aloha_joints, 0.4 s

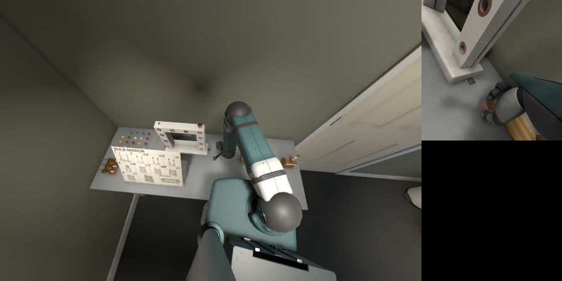R joints -28 81 107 -44 0, 447 220 32, 0 0 -100, 89 46 0, 19, tips 14 28 124, 21 63 126, 4 62 125. Torso joints 875. Base. Head 12 62. Camera 3 187 1028, 46 10 -88, 22 -98 0
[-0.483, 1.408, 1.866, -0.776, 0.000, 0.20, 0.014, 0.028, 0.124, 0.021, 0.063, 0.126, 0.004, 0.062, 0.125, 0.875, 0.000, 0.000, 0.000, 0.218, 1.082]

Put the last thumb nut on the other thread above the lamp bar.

[-0.483, 1.315, 1.952, -0.775, -0.002, 0.04, 0.018, 0.049, 0.118, 0.020, 0.049, 0.121, 0.005, 0.056, 0.123, 0.875, 0.000, 0.000, 0.000, 0.217, 1.082]
